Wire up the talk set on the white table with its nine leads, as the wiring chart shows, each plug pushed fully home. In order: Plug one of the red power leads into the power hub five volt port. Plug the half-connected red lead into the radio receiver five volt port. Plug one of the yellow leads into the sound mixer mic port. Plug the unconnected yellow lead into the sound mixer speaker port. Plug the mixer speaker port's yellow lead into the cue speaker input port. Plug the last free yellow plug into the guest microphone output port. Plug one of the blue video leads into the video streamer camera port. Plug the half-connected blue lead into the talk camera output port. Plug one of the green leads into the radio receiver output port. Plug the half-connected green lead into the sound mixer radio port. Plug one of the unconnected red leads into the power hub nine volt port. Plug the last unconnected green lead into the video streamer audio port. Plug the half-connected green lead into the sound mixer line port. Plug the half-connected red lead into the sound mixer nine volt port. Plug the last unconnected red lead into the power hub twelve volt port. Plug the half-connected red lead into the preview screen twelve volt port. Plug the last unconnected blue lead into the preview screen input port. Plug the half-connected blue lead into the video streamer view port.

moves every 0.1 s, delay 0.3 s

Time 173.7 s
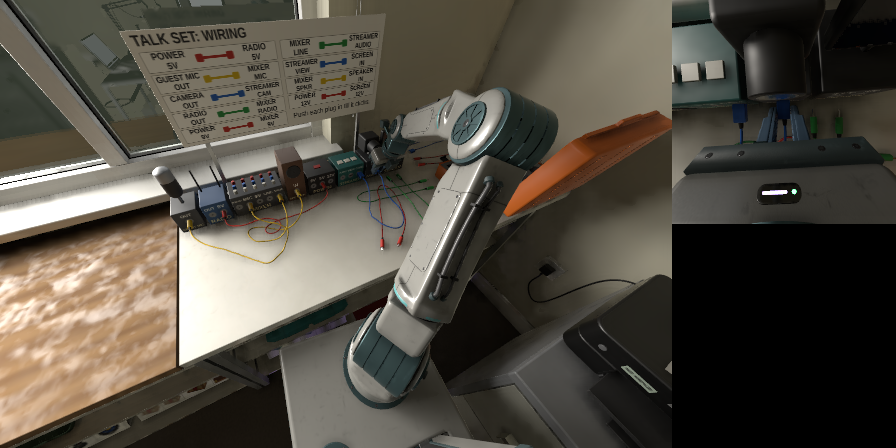C549 R538625429481589542591500542018e555538325

R500500500500500500500
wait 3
R500500500500500500514
R500500500500500500506
hold
hold
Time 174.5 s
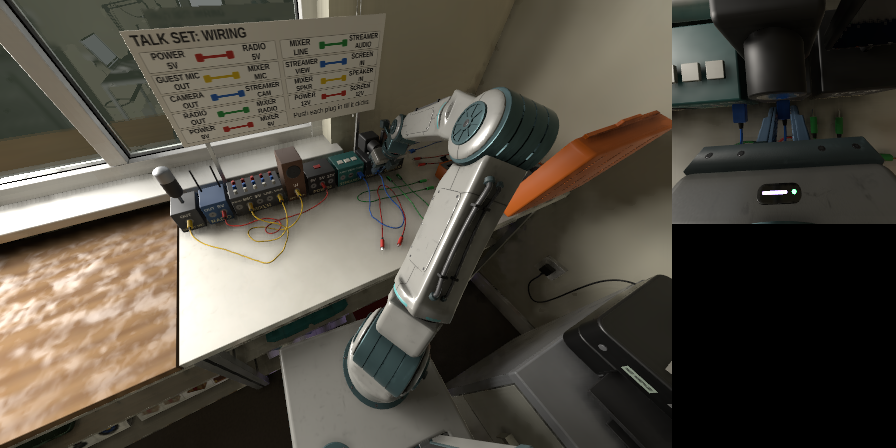C549 R538625429481589542591500542018e555537324

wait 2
R500498499
R502490495501500500500
R506481489501501500500
R515479479498506500500
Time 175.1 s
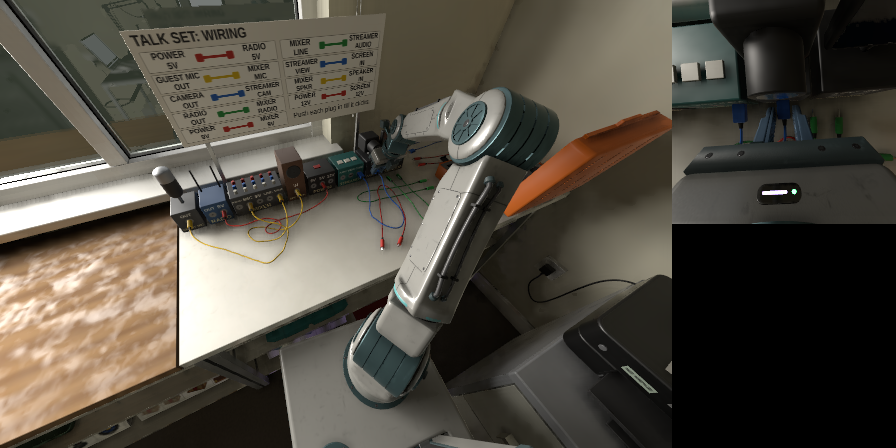C549 R538625429481589542591500542024e555537324

R521485471496512499500
R525493467494516498500
R526498467493518498500
R527502467493518499500
